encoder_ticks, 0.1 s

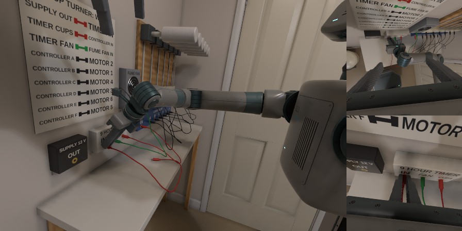R joints 84 7 -82 90 -133 91 80, 733 69 123, 60 0 -80, -1 -100 0, 11. L joints -31 144 58 82 150 -77 41, 594 165 514, 18 -49 -85, 0 -87 50, 128. Torso joints 659. Base. Camera 336 510 403, 31 -92 -25, -93 -34 10
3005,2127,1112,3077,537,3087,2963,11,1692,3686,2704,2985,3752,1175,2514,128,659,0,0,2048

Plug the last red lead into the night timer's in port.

3006,2126,1112,3074,538,3087,2961,23,1692,3686,2704,2985,3752,1175,2514,128,659,0,0,2048
